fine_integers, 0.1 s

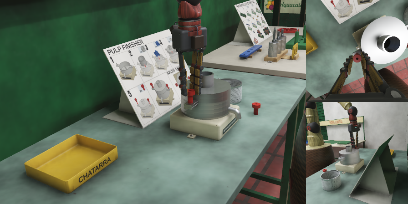R 496 -115 172, 0 0 -100, -68 -73 0, 27. Base. Camera 311 825 510, 29 -88 -37, -96 -29 -5
49562,-11543,17167,29212,-11514,86,2708,0,0,0

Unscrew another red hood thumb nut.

49486,-11550,17110,30536,-7197,-55,3925,4,11,0
